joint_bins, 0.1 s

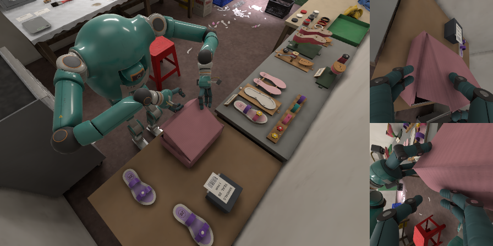R joints 93 59 -64 125 -104 43 -6, 434 55 946, 17 75 -64, 20 -66 -72, 34, tips 0 -26 145, 12 24 146, -12 25 146. L joints 60 67 -29 125 -116 61 -8, 531 128 922, 52 -52 -68, 10 -76 65, 69, tips 0 43 145, 12 -43 146, -12 -43 147. Torso joints 409. Base. Camera 803 -327 1627, -34 38 -86, 73 68 1

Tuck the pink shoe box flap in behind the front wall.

128 127 128 122 132 127 121 74 128 128 128 128 128 128 128 128 128 127 128 128 128 128 128 128 137 128 128 128 128 128 128 128 128 128 128 128 128 128
